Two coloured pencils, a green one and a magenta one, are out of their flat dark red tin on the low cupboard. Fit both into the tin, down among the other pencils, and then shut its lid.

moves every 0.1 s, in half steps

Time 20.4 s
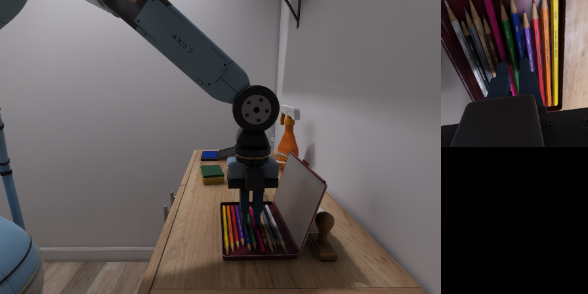C515 R514572362500600500400500497015e424449364

R513420501
R522410501
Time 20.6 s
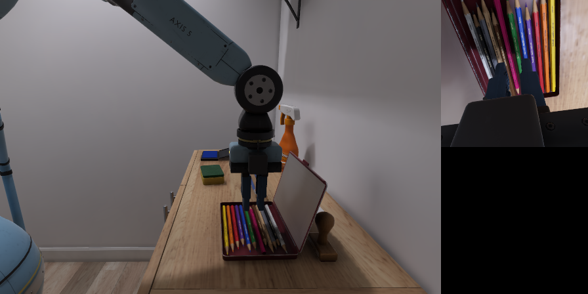C515 R516563362500600500400500497023e421447363

R534402501
R541406501
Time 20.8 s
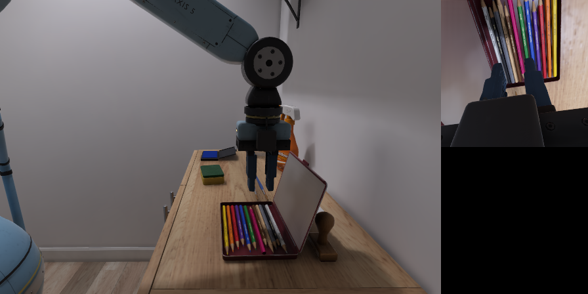C515 R520553363500600500400500497026e420445363

R544416500
R543424502
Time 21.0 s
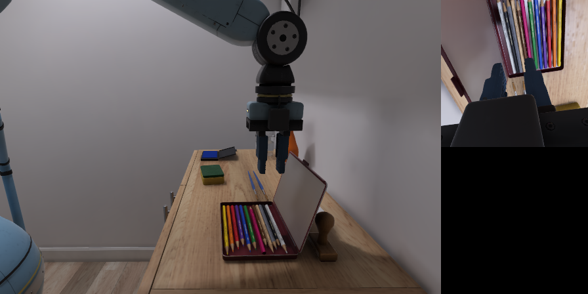C515 R524544363500600500400500497026e420445363

R546438501
R550452501
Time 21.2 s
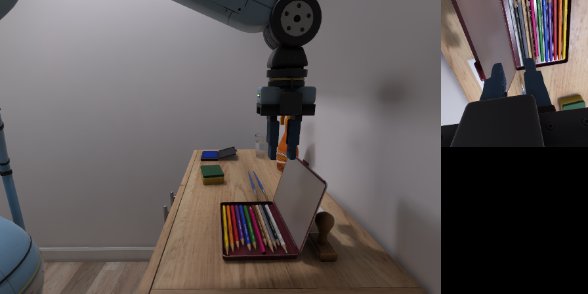C515 R529538363500600500400500497026e422447362

R555474502
R551496504
